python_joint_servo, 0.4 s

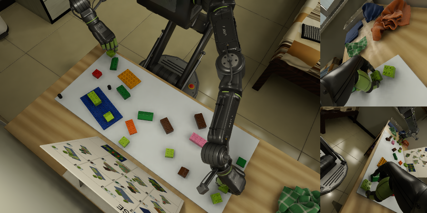R joints 76 61 -85 128 95 -54 -27, 331 -120 61, 1 0 -100, 3 100 0, 32, tips 15 14 124, 15 79 126, 7 43 74, -10 40 66, -22 39 59. L joints 86 42 -109 27 70 -72 86, 564 627 31, -1 -1 -100, 5 -100 1, 15, tips 15 -25 124, 15 -67 125, 6 -45 63, -10 -42 56, -22 -41 51. Torso joints 313. Base. Camera 808 480 877, -39 -25 -89, -58 81 3
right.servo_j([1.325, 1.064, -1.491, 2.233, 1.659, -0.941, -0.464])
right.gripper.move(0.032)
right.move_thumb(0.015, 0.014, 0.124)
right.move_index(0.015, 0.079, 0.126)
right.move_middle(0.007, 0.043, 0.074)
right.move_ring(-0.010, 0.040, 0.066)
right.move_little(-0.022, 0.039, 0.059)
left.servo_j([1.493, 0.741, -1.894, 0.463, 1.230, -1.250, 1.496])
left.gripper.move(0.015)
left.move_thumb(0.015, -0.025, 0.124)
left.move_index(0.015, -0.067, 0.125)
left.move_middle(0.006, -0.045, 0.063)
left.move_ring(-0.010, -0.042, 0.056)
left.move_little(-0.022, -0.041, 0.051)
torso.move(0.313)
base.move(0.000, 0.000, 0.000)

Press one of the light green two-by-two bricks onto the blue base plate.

right.servo_j([1.325, 1.065, -1.492, 2.234, 1.659, -0.941, -0.464])
right.move_ring(-0.010, 0.040, 0.065)
right.move_little(-0.021, 0.039, 0.059)
left.servo_j([1.632, 0.826, -1.983, 0.732, 1.222, -1.340, 1.606])
left.gripper.move(0.000)
left.move_thumb(0.016, -0.040, 0.121)
left.move_index(0.017, -0.053, 0.121)
left.move_ring(-0.011, -0.044, 0.055)
left.move_little(-0.022, -0.042, 0.051)
